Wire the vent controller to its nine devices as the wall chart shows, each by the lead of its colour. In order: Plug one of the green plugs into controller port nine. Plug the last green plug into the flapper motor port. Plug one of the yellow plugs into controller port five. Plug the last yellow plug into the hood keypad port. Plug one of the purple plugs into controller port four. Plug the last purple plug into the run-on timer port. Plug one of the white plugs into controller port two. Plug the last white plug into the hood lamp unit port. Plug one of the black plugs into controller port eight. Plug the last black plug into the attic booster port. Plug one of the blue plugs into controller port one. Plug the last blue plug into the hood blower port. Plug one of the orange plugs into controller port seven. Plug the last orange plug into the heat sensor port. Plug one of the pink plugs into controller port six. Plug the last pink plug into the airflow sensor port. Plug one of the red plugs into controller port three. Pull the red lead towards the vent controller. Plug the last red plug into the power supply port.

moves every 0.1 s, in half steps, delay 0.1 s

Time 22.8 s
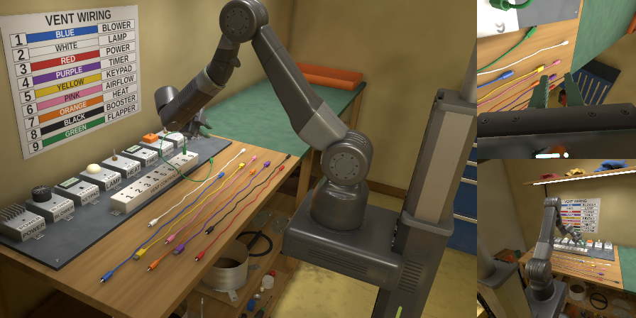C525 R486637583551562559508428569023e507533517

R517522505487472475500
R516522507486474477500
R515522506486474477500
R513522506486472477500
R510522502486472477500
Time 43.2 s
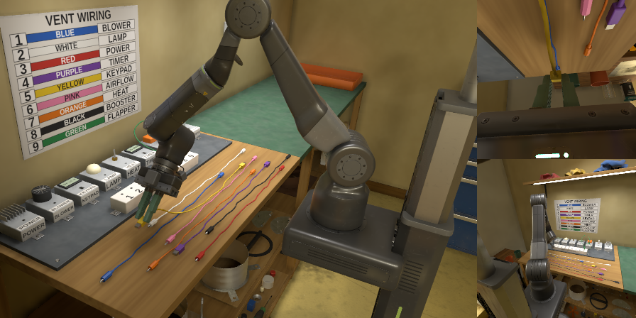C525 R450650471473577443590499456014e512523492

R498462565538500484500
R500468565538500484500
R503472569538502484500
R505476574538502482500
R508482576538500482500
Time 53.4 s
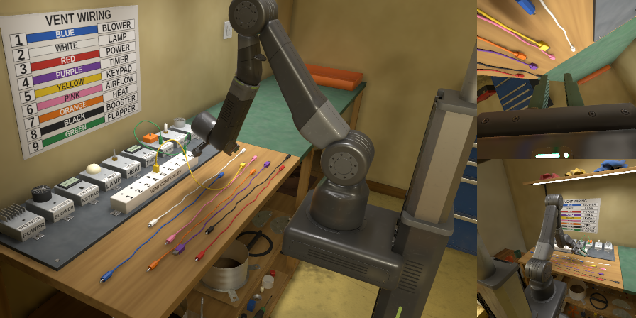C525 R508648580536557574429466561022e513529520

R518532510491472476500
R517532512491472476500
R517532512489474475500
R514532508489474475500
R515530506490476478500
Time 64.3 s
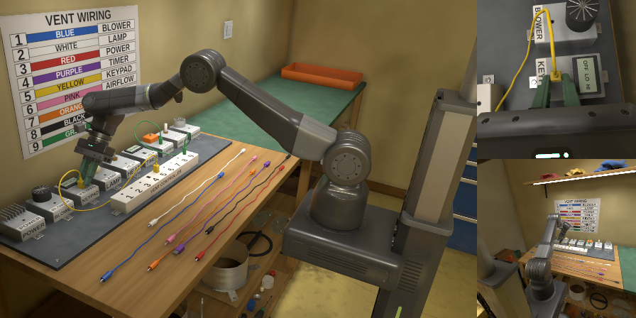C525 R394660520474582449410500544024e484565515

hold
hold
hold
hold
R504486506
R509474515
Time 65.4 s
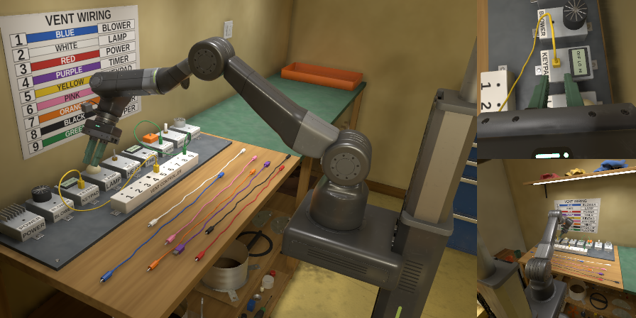C525 R399642530475582449412502547022e490555519

R528416516492518483500
R532430501490524478500
R536450492489526475500
R541470481489526475500
R544486475489526475500
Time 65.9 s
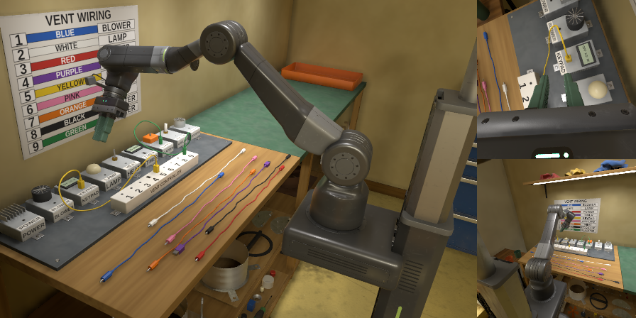C525 R408626530479582446426523563022e497545518

R546494470487528475500
R548498466487528475500
R548496466487528475500
R548496466487526475500
R547498468487526475500
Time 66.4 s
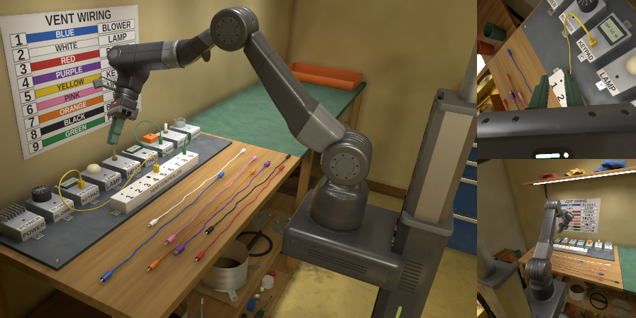C525 R420626521483579441452545575022e504536515

R547498468489528475500
R547498468490528474500
R548498466488526473500
R546498465487528475500
R547498468487528475500
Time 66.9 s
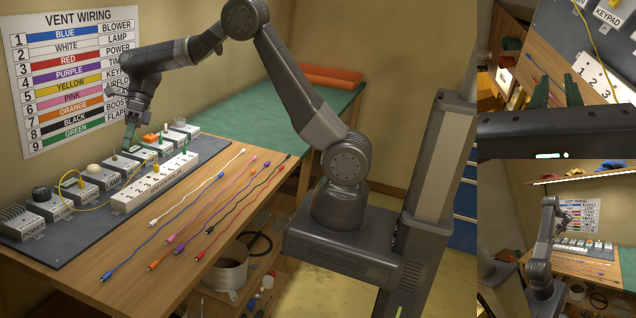C525 R432626512486576437485562577022e510529512

R547498468487528475500
R545500467487526475500
R544504469489526475500
R544506469489528475500
R544510469487528475500
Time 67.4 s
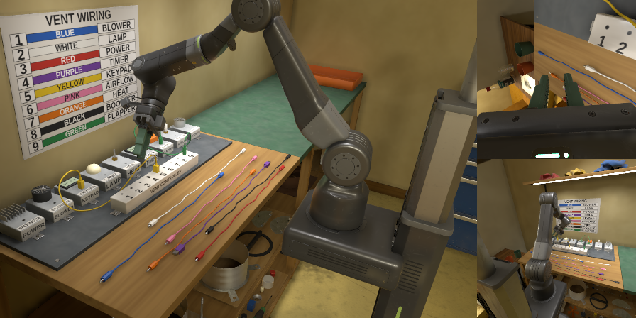C525 R443626504485572432519569569022e516523510

R541514470487528475500
R541518472488528473500
R541520472488528473500
R541522472489528475500
R541522472489526475500
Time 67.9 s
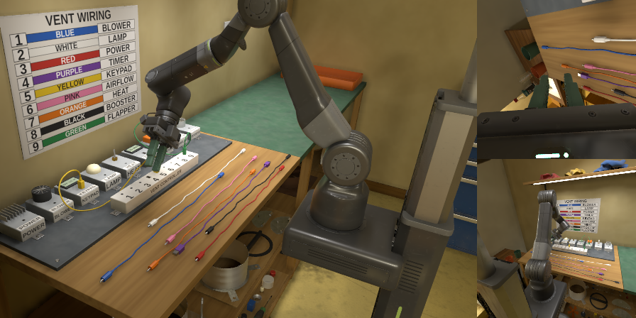C525 R453632496484567428552568552022e518521509

R541520470487526475500
R541522472487528475500
R541522472489528475500
R541522472489528475500
R541522472487528475500
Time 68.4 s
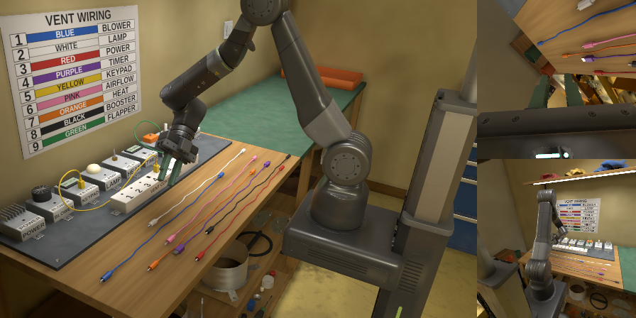C525 R464638488480563425577557527022e520520508

R540522474487528475500
R537522475487528475500
R535524474489528475500
R532528477489528475500
R529530480487528475500
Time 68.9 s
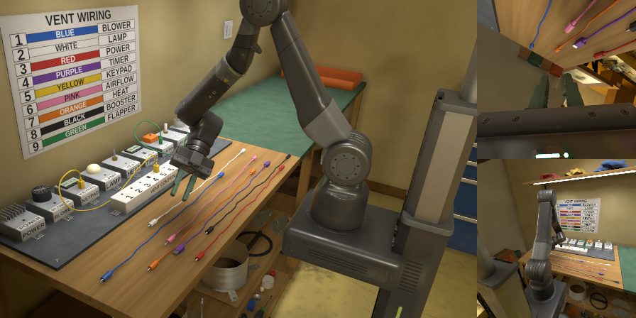C525 R473645481474560424592539499022e518521509

R523534486487528475500
R521536487489526475500
R516538488489526475500
R514538489487528475500
R515538491489528475500
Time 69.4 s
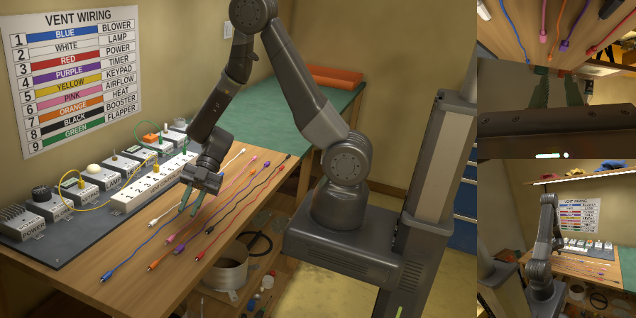C525 R478656478467557425594512469022e511528512

R514534493490526478500
R511526494492518483500
R507516494494512489500
R503508497
hold
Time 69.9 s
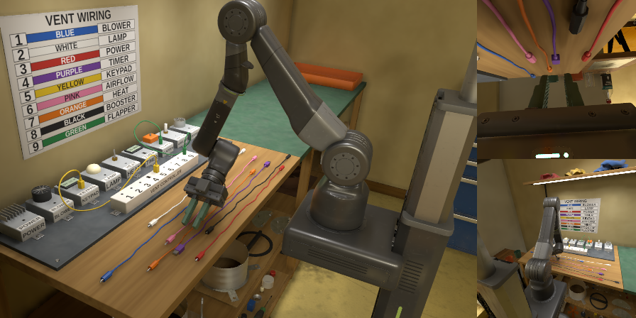C525 R479661476465557426590500457022e506533515

hold
hold
R496504489
R491512476
R486522463500502500500
R483526458
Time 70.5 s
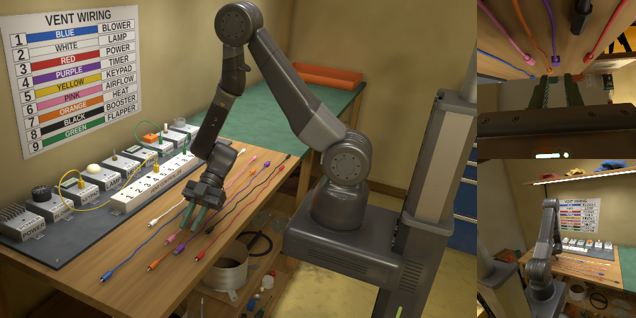C525 R477664472464557426590500456022e503536512

R486528463
R490528474
R495524487
R498516495
R501508498
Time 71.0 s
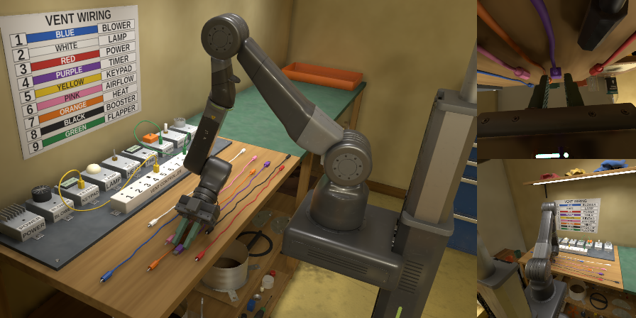C525 R474671466464557426590500456022e496542509

hold
hold
R503498499500500500477
hold
hold
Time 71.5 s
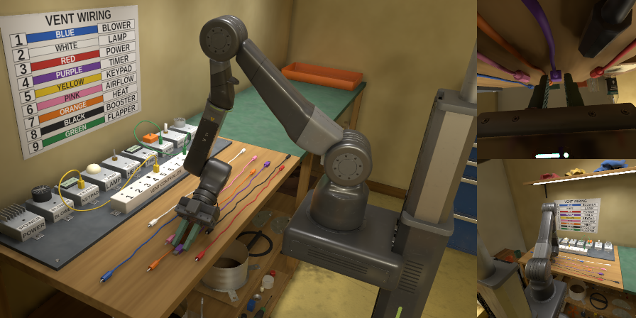C525 R474671466464557426590500456015e496543509

hold
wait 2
R502490501
R501478503503500499500
R499458508505500498500
R494442513511500496500
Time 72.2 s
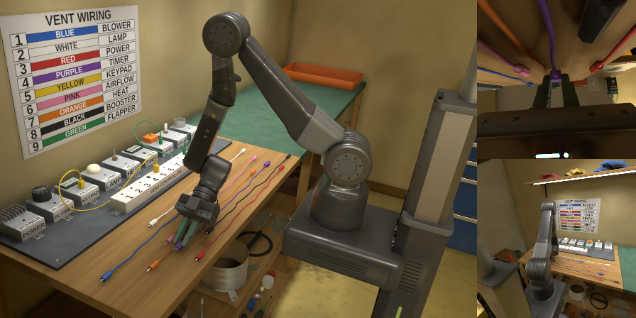C525 R474666467464559427590500456014e500537507

R490434524519500491500
R486434533525500487500
R482440540531500485500
R481450544533500484500
R477458547535500485500
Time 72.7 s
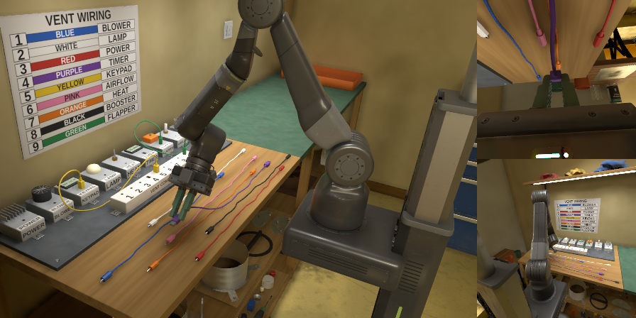C525 R470651476473577443590499456014e520518496

R478464549538500484500
R478470551538500484500
R479472554538502484500
R479476558538502484500
R481480559538500482500
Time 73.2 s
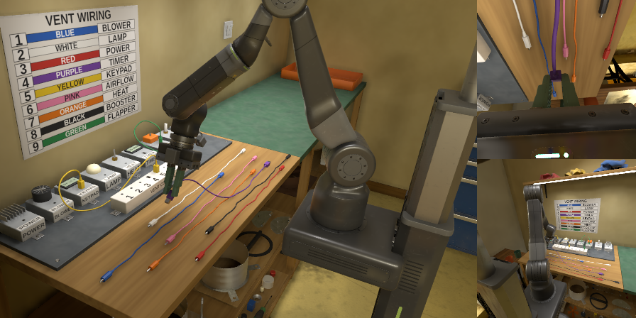C525 R464642490486595471590500456014e528513490

R479486563538500482500
R478488565538500484500
R480488566536500483500
R482490566537500481500
R482492566538500482500
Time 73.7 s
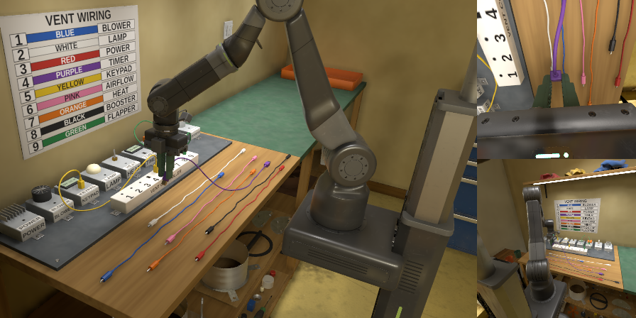C525 R458638508504600507590500456014e523516488

R480492566538500484500
R480498566536500483500
R483508564534500482500
R483520560533498484500
R484530556532498486500
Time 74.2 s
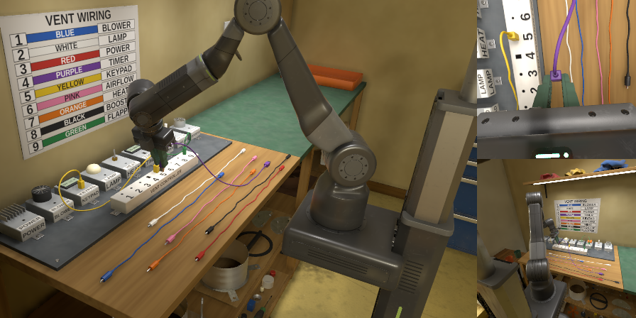C525 R453639523517592534590499456014e511525488

R481540553529500489500
R480546550525500489500
R475544542517500490500
R470536535511500494500
R466522529507500499500
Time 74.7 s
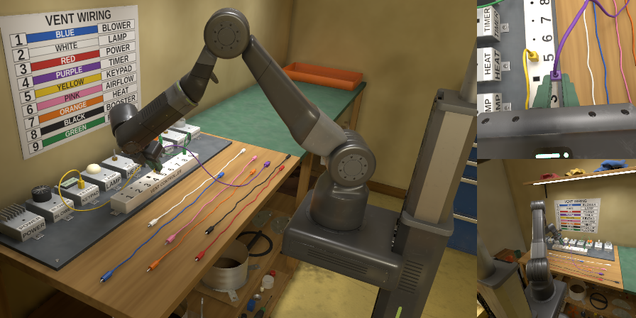C525 R445651536526582551590499455014e496539490

R464512523
R469506515
R480504511
hold
R499498502
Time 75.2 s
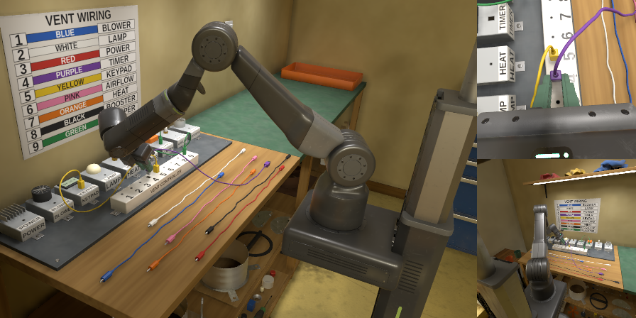C525 R439653539526581552590500456014e492545492

hold
R502498501
R502500501
R502506501
R502512501497500501500
R504514502
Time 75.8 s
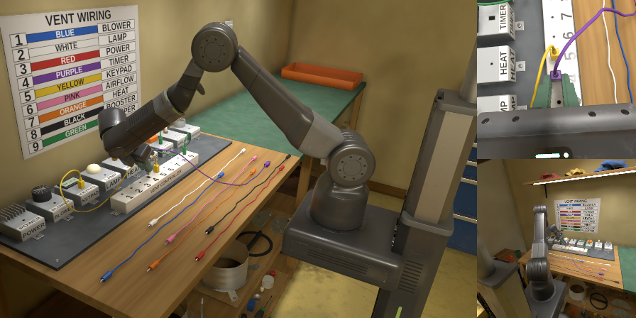C525 R439654539526581552590500456014e491546492

R504512502
R502512501
R502514501
R502518501
R502520501
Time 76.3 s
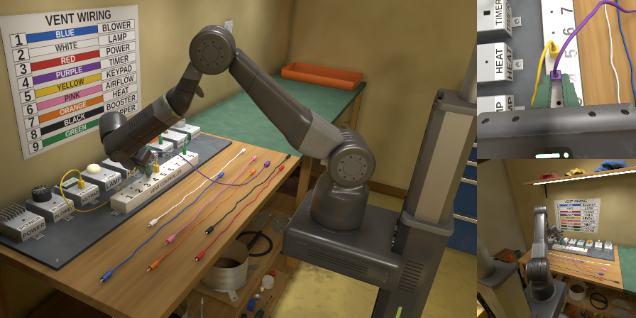C525 R439657539526582551590500456014e490548492

R502522501
R502526501
R502520501
R502518501
R502512501
